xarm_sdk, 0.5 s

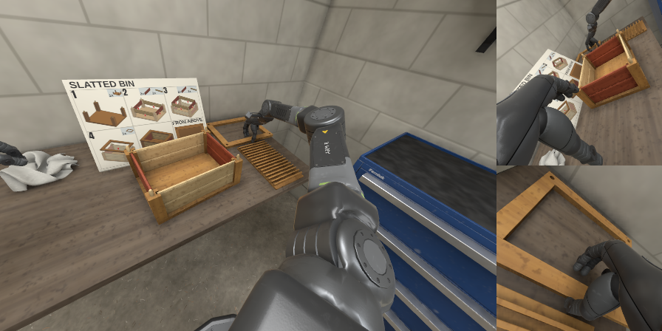R 515 -727 20, 0 0 -100, 92 -39 0, 43, tips 15 18 125, 23 76 125, 6 76 125, -10 40 66, -21 39 59. L 578 21 213, 1 -35 -94, -2 94 -35, 96, tips 15 12 123, 21 -106 124, 4 -106 125, -13 -107 122, -28 -104 102. Base. Head -54 36. Camera 125 -74 475, 37 -66 -65, -80 -58 13
right.set_servo_cartesian([514.8, -727.3, 20.0, 179.8, 0.0, 67.1])
right.set_gripper_position(382)
right.move_thumb(14.9, 17.9, 124.7)
right.move_index(23.5, 75.9, 125.4)
right.move_middle(6.3, 76.3, 125.4)
right.move_ring(-9.9, 39.8, 65.8)
right.move_little(-21.5, 39.0, 59.4)
left.set_servo_cartesian([578.2, 21.2, 212.8, -159.4, 0.0, -178.7])
left.set_gripper_position(850)
left.move_thumb(15.1, 12.0, 123.1)
left.move_index(21.1, -105.7, 124.2)
left.move_middle(4.0, -106.2, 125.3)
left.move_ring(-12.5, -106.9, 121.6)
left.move_little(-28.1, -104.4, 102.2)
base.move(0.0, 0.0, 0.0)
head.move(-54.5, 35.5)

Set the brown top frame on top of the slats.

right.set_servo_cartesian([515.0, -727.5, 14.1, 179.5, -0.1, 67.1])
right.set_gripper_position(386)
right.move_thumb(14.8, 17.2, 124.7)
right.move_ring(-9.9, 40.0, 65.5)
right.move_little(-21.1, 38.9, 59.4)
base.move(0.2, 0.2, 0.0)
head.move(-54.4, 35.5)
